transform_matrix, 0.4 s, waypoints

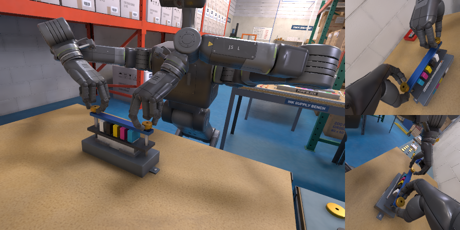R 486 -105 943, 0 0 -100, -4 100 0, 29, tips 15 25 124, 24 69 125, 6 69 125, -10 40 64, -21 39 57. L 487 84 944, 0 1 -100, -91 41 1, 28, tips 15 -25 124, 24 -69 125, 6 -68 125, -10 -40 62, -22 -40 57. Base. Camera 884 333 1161, -84 -38 -38, -44 89 9
right matrix: -0.999 -0.041 -0.001 0.486 -0.041 0.999 -0.004 -0.105 0.002 -0.004 -1.000 0.943; gripper: 0.029; thumb: 0.015 0.025 0.124; index: 0.024 0.069 0.125; middle: 0.006 0.069 0.125; ring: -0.010 0.040 0.064; little: -0.021 0.039 0.057
left matrix: -0.408 -0.913 -0.004 0.487 -0.913 0.408 0.006 0.084 -0.004 0.006 -1.000 0.944; gripper: 0.028; thumb: 0.015 -0.025 0.124; index: 0.024 -0.069 0.125; middle: 0.006 -0.068 0.125; ring: -0.010 -0.040 0.062; little: -0.022 -0.040 0.057
base: 0.000 0.000 0.000

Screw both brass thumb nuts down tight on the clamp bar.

right matrix: -0.643 -0.766 -0.004 0.486 -0.766 0.643 -0.002 -0.104 0.004 0.002 -1.000 0.943; gripper: 0.008; thumb: 0.015 0.031 0.124; index: 0.023 0.064 0.125; middle: 0.006 0.065 0.126; little: -0.021 0.039 0.059
left matrix: 0.411 -0.912 0.000 0.488 -0.912 -0.411 0.001 0.083 -0.001 0.000 -1.000 0.943; gripper: 0.020; thumb: 0.015 -0.030 0.124; index: 0.024 -0.065 0.125; middle: 0.007 -0.064 0.125; ring: -0.010 -0.040 0.066; little: -0.022 -0.039 0.060
